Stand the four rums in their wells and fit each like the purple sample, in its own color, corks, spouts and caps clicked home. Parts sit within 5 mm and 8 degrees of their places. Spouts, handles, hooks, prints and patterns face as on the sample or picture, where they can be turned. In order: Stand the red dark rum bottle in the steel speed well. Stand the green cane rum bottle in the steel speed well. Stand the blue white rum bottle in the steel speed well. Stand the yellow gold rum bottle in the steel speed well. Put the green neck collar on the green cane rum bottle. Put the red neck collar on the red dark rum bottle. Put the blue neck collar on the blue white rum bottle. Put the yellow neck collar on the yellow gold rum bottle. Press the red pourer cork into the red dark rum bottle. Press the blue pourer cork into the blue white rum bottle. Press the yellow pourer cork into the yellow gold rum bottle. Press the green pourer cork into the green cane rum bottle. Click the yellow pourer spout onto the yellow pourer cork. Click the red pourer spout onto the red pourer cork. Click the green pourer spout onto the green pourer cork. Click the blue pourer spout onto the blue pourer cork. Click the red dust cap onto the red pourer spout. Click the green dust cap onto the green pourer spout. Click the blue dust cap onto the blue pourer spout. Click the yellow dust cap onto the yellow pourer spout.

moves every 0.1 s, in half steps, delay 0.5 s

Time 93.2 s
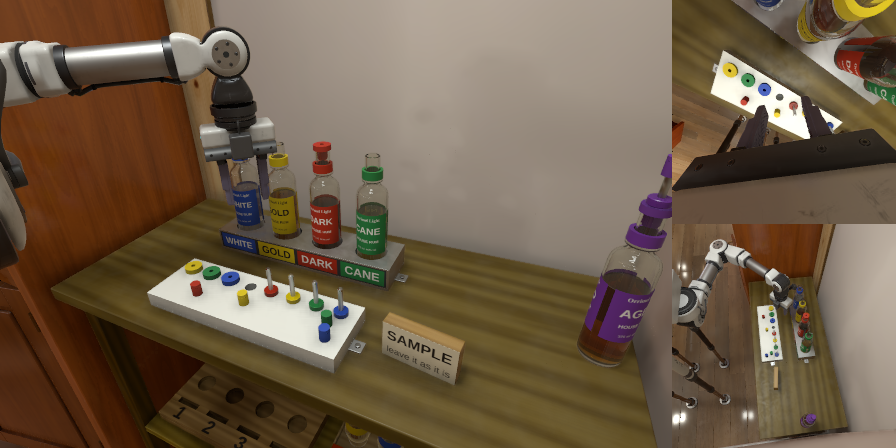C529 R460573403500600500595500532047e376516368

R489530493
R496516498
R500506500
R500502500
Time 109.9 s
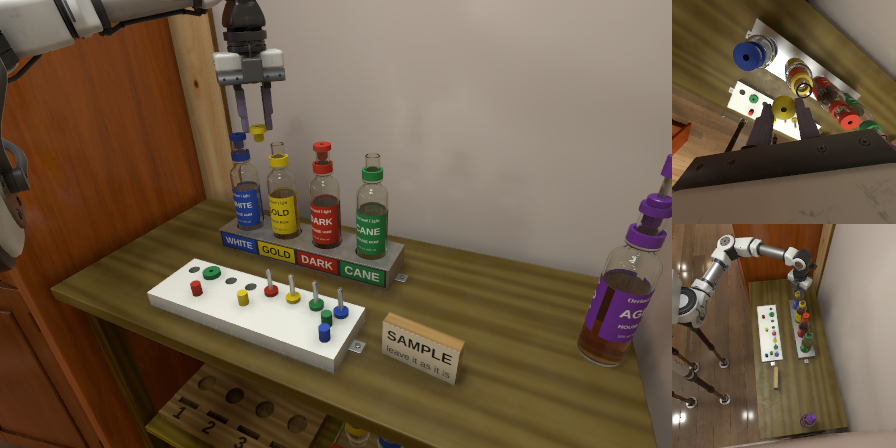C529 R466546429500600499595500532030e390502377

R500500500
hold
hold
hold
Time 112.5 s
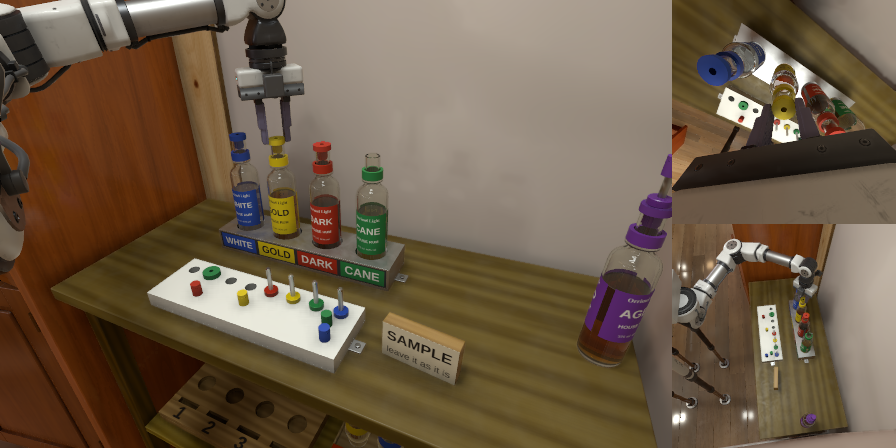C529 R472554431500600500595500532030e397505381

R500530502
R500518502
R500506502
R500496502
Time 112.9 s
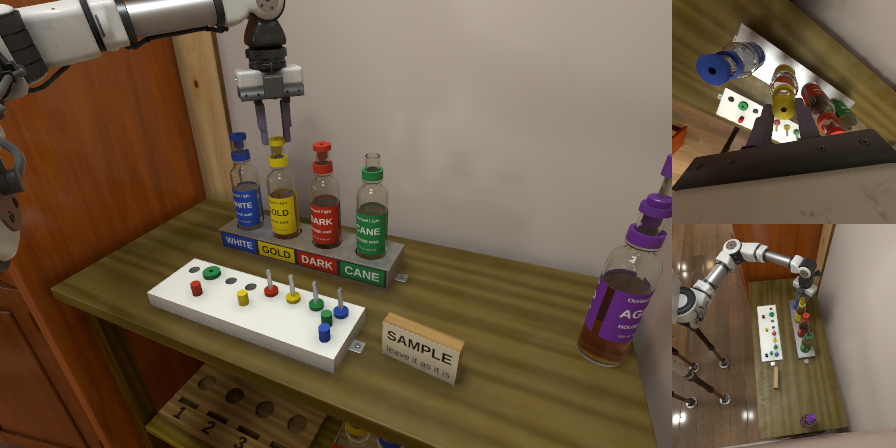C529 R472554431500600501595500532030e397506381

R500492500
R500492500
R500492500
hold
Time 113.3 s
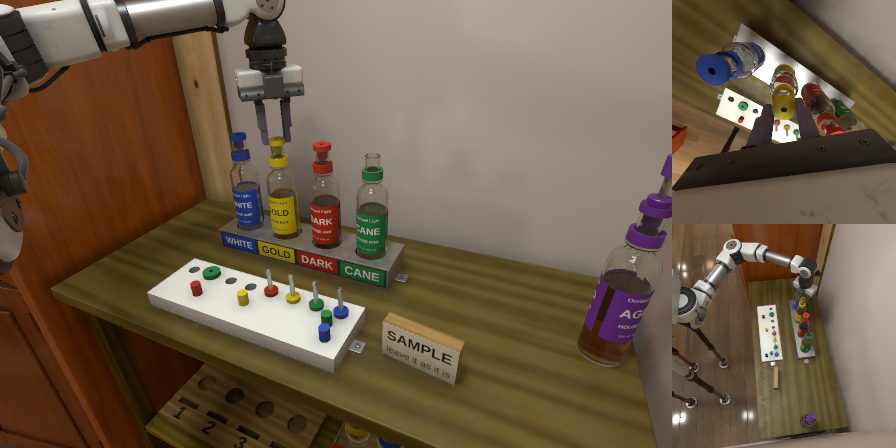C529 R472554431500600501595500532030e396506381

hold
hold
R500500498
R500504498500500500517
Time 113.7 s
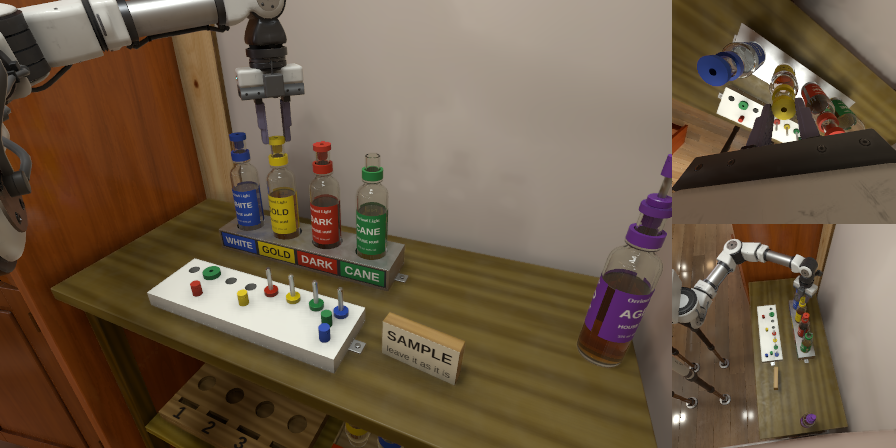C529 R472553431500600500595500532030e397505381

R500504500
hold
hold
hold
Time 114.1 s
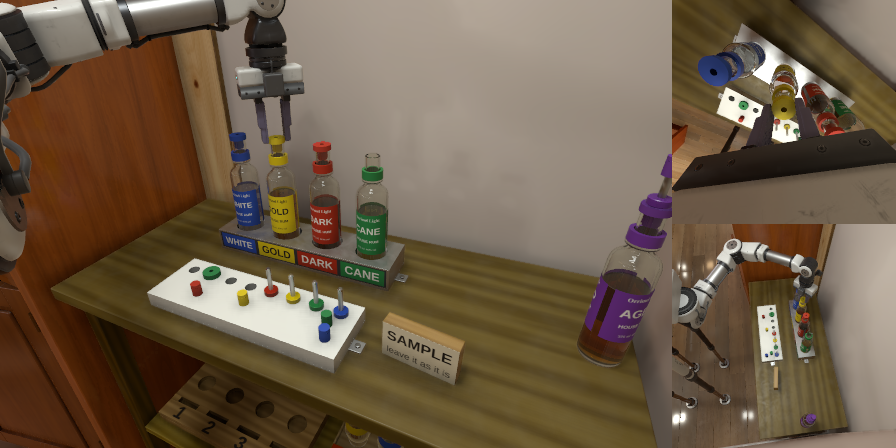C529 R472553431500600500595500532030e397505381

hold
hold
hold
R498486498
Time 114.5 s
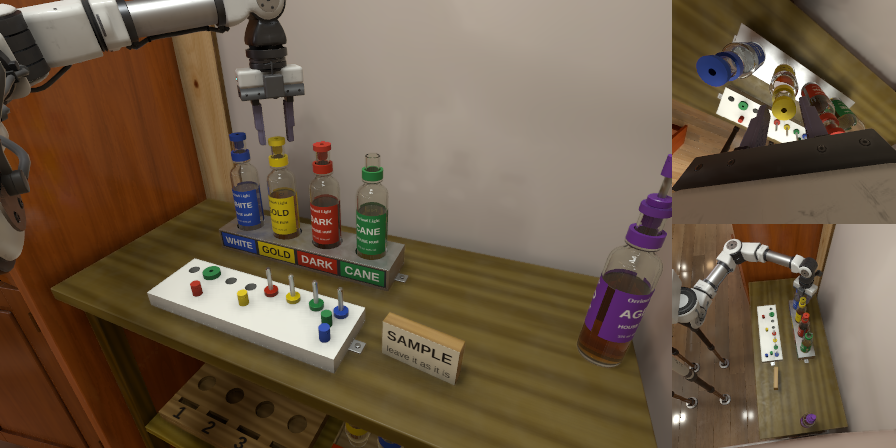C529 R472554431500600500595500532047e397505381

R497472494
R487466470500504500500
R474478443500510500500
R458512429500520500500
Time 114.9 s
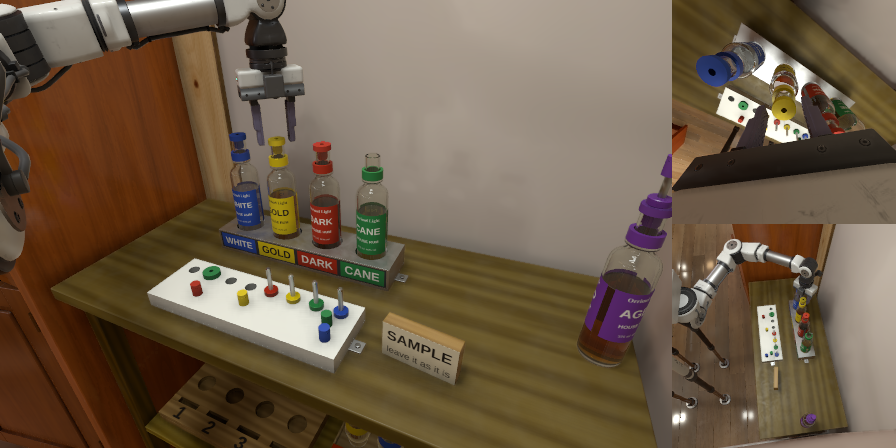C529 R472554431500600500595500532047e397505381

R448548428500530500500e430536462
R444576439498536500500e430552460
R443588449498536502500e436554459
R446594460498536502500e444558460
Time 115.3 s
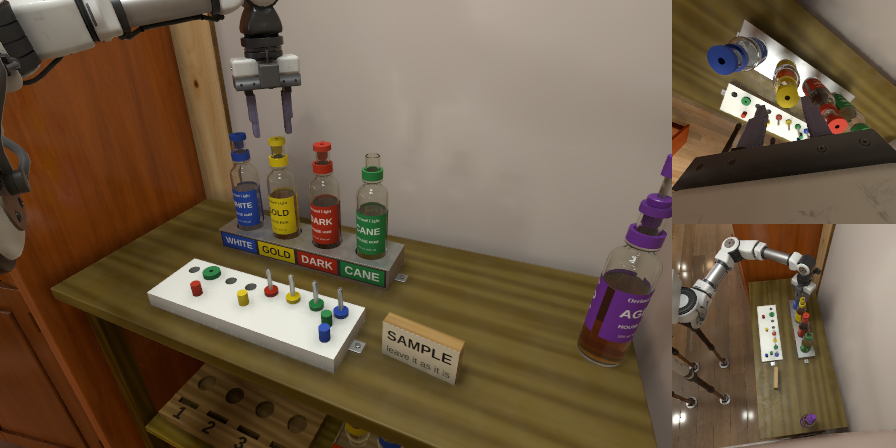C529 R470549427500600500595500530047e395503380

R448598464500536500500
R447600468500534500500
R449598470500534500500
R453592471500534500500
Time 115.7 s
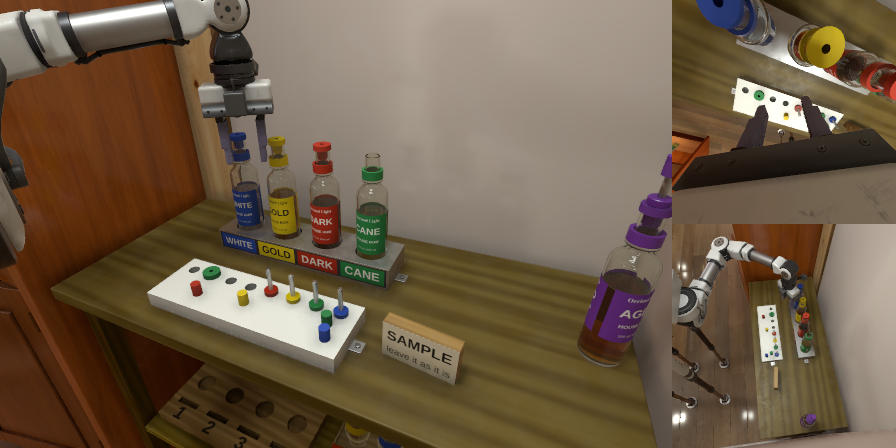C529 R459559413500600500600500509047e381509372

R459584473500530502500
R468568480500520502500
R477552485500512500500
R489532493
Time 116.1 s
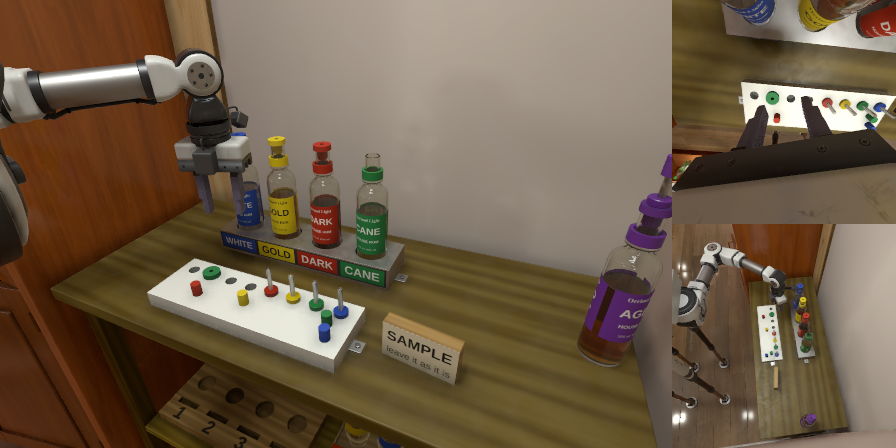C529 R448580406500600500599500483047e370521363

R494516497
R500506500
hold
hold
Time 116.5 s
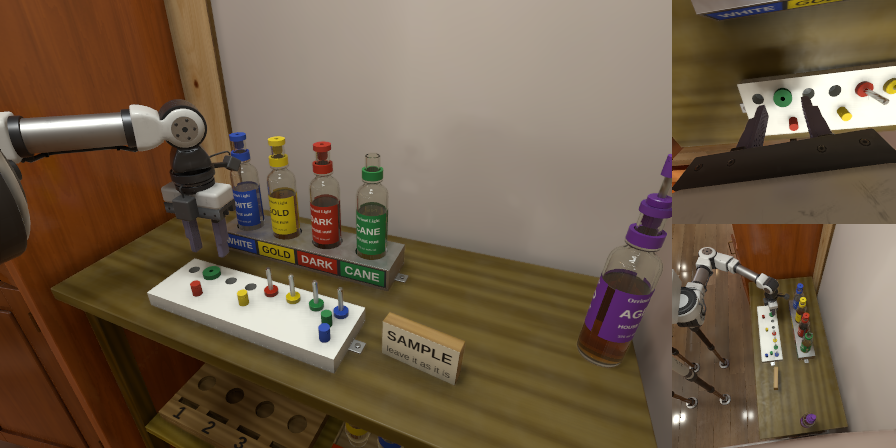C529 R441596401500600500594500465047e363528354

hold
hold
hold
hold
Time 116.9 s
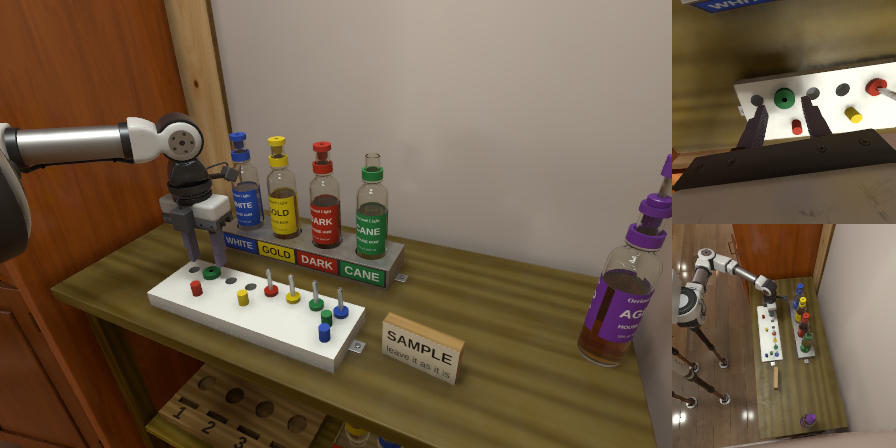C529 R440599400500600500593500464047e362530352

R500516500
R500530500
R500534500
R500528500e506522501
R500518500
R500506500500500500500
hold
R500500500500500500460
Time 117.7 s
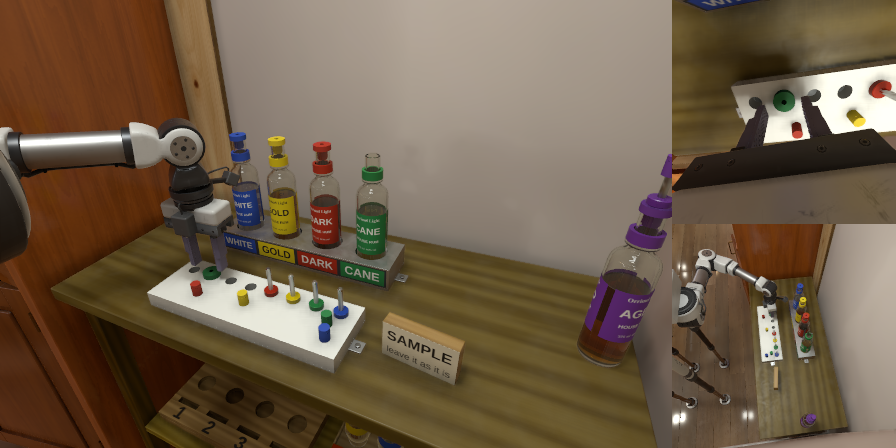C529 R440602400500600500593500464047e362532353

R500500500500500500460
R500500500500500500460
hold
R500500500500500500460
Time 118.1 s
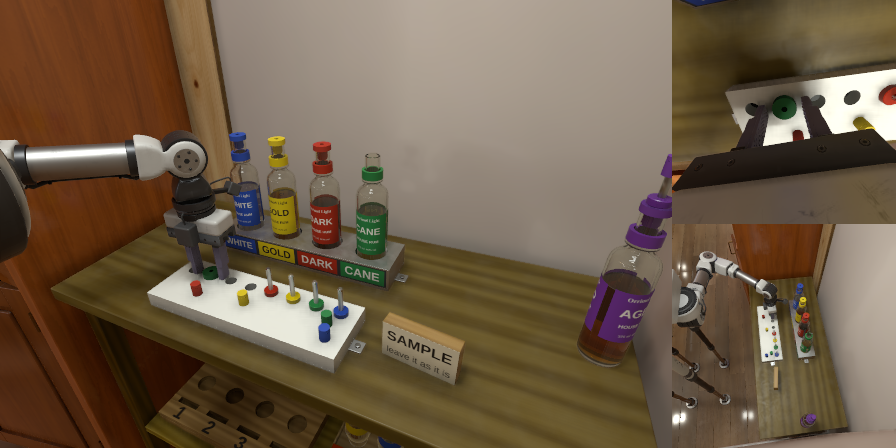C529 R440606400500600500593500464047e363535352

R500500500500500500468
hold
hold
hold
hold
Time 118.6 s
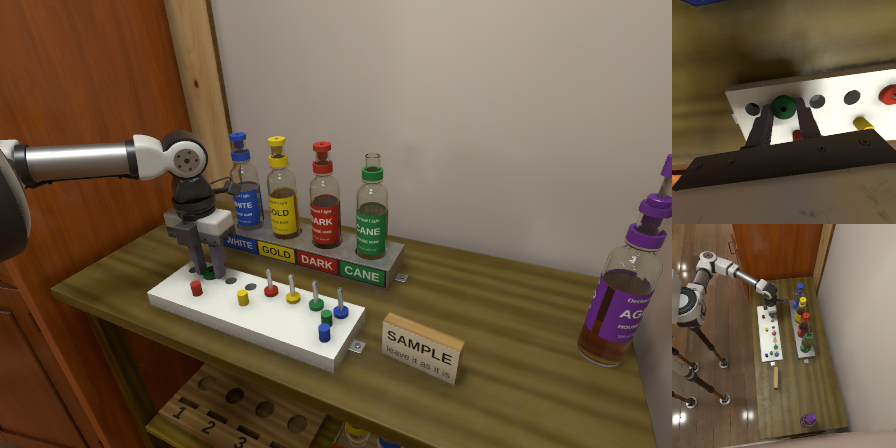C529 R440606400500600500593500464031e363534352

hold
R500486500
R500468500
R502448500
R506432499
R530422501
R554422504
R574430504e544472557
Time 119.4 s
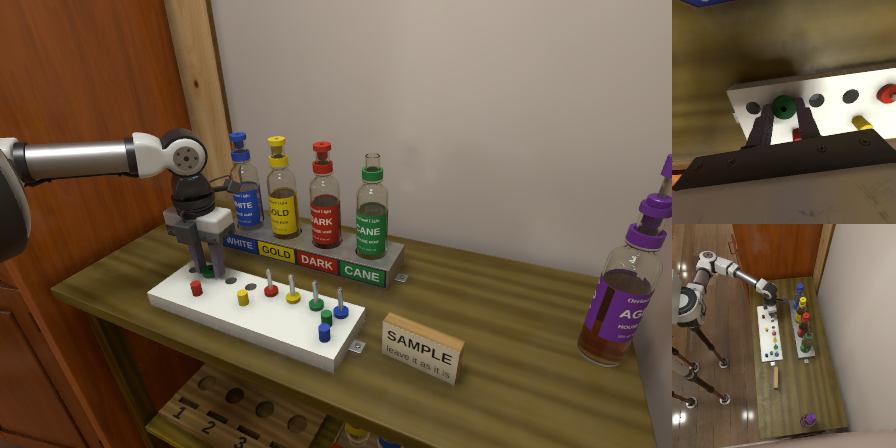C529 R440604400500600500593500464031e363534352

R582436505e553476562
R586440506e559476563
R586440506
R588444504
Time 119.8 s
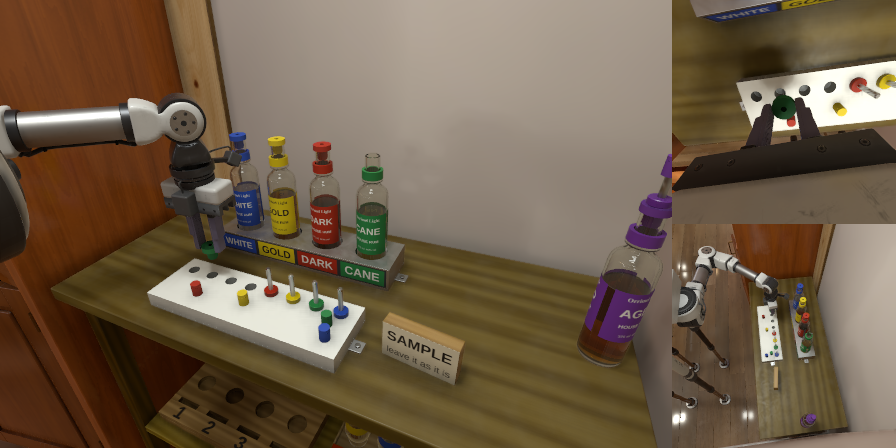C529 R444590400500600500593500464031e363527354

R588444506
R588442508
R586440508
R586438508
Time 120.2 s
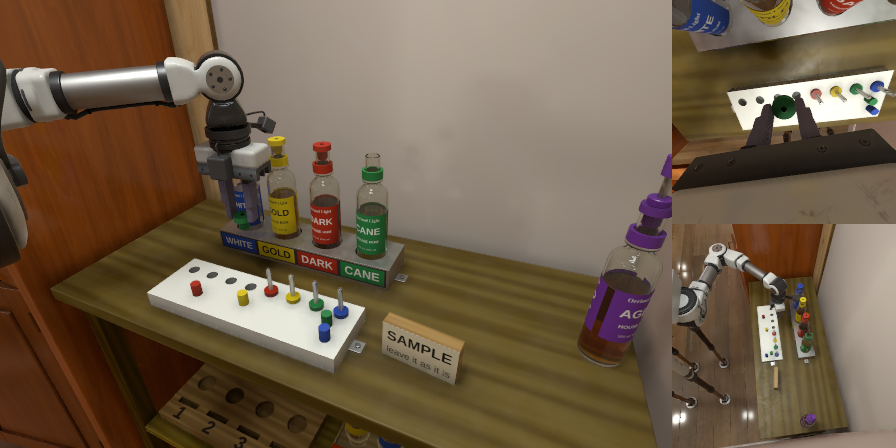C529 R461576401500600500593500464031e374521367

R583438509
R585440512
R585442515
R585456517
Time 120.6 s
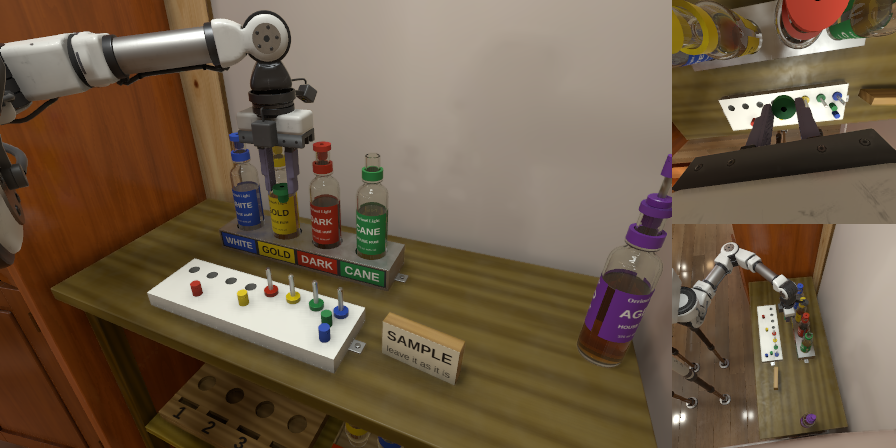C529 R479564403500600500593500464031e389514378

R580472519
R567486515
R549496513500500498500
R529502509
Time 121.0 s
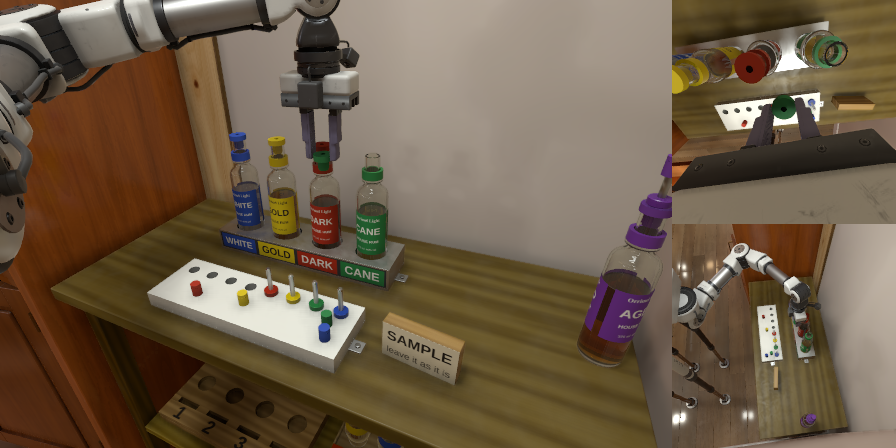C529 R497551405499600500593500464031e407506386

R515502506
hold
R502500500
hold
